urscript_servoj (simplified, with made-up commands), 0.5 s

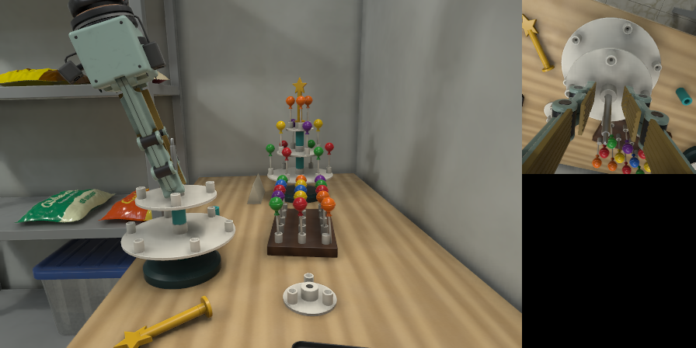R joints 25 44 117 -59 17 112, 667 -386 168, 5 -30 -95, 99 17 0, 42. Torso joints 221. Base. Camera 125 -542 296, 97 1 -23, 0 -100 -3
servoj([0.4315, 0.7759, 2.0341, -1.0246, 0.2937, 1.9543])
rq_move(194)
set_torso([0.221])
set_base([0.000, 0.000, 0.0000])

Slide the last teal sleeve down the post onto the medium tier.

servoj([0.4721, 0.7678, 1.8901, -0.6546, 0.4313, 1.4257])
set_base([0.000, 0.000, -0.0002])
